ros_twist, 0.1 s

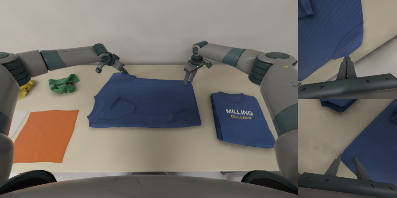R 747 -285 830, 0 0 -100, -58 82 0, 50. L 787 180 898, 47 -23 -85, 57 82 9, 3. Base. Head 0 55. Camera 130 0 1491, 57 0 -82, 0 -100 0

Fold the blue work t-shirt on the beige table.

right_twist: {linear: {x: -0.001, y: -0.008, z: -0.011}, angular: {x: 0.00, y: 0.00, z: 0.00}}
right_gripper: {position: 0.050}
left_twist: {linear: {x: 0.000, y: 0.000, z: 0.000}, angular: {x: 0.00, y: 0.00, z: 0.00}}
left_gripper: {position: 0.000}
cmd_vel: {linear: {x: 0.000, y: 0.000}, angular: {z: 0.00}}
head: {pan: 0.00, tilt: 0.00}
